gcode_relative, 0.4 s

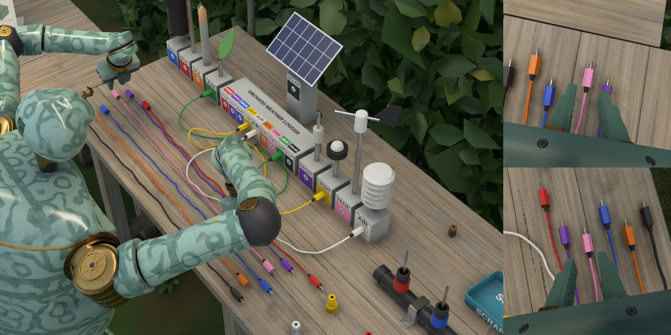R 481 -222 919, -1 -48 -88, -100 2 0, 27. L 495 496 915, 2 46 -89, 100 -4 1, 27. Base. Camera -157 -1157 2279, 39 59 -71, 81 -58 -3

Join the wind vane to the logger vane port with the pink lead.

T1 G91 G1 X-0.1 Y-5.0 Z-11.8 A0.5 B-0.2 C-0.6 S27.4
T2 G91 G1 X1.1 Y3.7 Z-10.5 A0.1 B0.2 C0.3 S27.4
